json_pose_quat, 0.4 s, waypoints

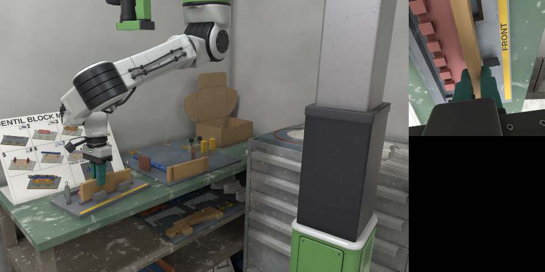R 619 216 76, 0 3 -100, -100 -3 0, 14. Base. Camera -296 795 515, 60 -75 -27, -78 -62 0
{"arm": {"position": [0.619, 0.216, 0.076], "rotation": [0.013, -0.718, 0.696, 0.012], "gripper": 0.014}, "base": [0.000, 0.000, 0.000]}

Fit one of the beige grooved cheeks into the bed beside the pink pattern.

{"arm": {"position": [0.620, 0.219, 0.067], "rotation": [-0.001, -0.718, 0.696, -0.003], "gripper": 0.040}}
